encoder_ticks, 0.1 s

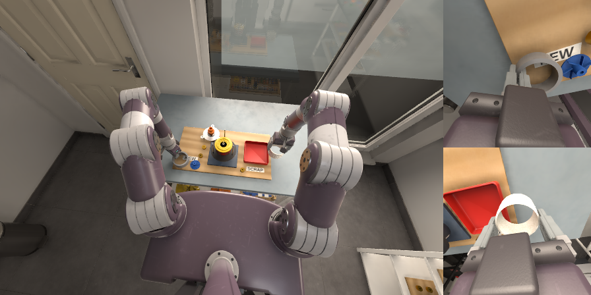R joints 7 48 29 79 0 24 -7, 483 -240 104, 0 0 -100, -1 -100 0, 84. L joints 22 56 28 87 2 8 -54, 407 325 34, 1 0 -100, -50 -87 0, 8. Torso joints 849. Base. Head 7 60. Camera 10 9 887, 49 6 -87, 12 -99 0
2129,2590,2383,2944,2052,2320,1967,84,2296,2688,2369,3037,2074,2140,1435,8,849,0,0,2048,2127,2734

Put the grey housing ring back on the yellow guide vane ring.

2129,2588,2383,2946,2052,2319,1967,74,2287,2609,2367,3094,2070,2164,1448,0,849,0,0,2048,2127,2734
